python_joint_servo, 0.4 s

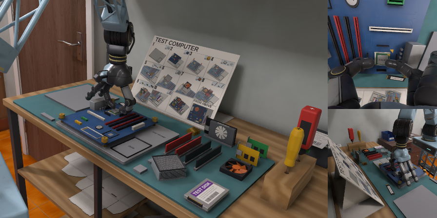R joints -16 32 21 106 -14 44 -59, 598 348 48, 0 3 -100, -22 98 3, 26, tips 0 -33 158, 30 124 157, 0 17 160, -30 124 157. Torso joints 464. Base. Camera 79 -598 514, 57 73 -39, 80 -59 8
arm.servo_j([-0.281, 0.561, 0.364, 1.854, -0.243, 0.760, -1.023])
arm.gripper.move(0.026)
arm.move_thumb(0.000, -0.033, 0.158)
arm.move_index(0.030, 0.124, 0.157)
arm.move_middle(0.000, 0.017, 0.160)
arm.move_ring(-0.030, 0.124, 0.157)
torso.move(0.464)
base.move(0.000, 0.000, 0.000)

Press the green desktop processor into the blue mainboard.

arm.servo_j([-0.294, 0.565, 0.356, 1.853, -0.253, 0.762, -1.011])
arm.gripper.move(0.013)
arm.move_thumb(0.000, -0.023, 0.158)
arm.move_index(0.030, 0.125, 0.157)
arm.move_middle(0.000, 0.012, 0.160)
arm.move_ring(-0.030, 0.125, 0.156)
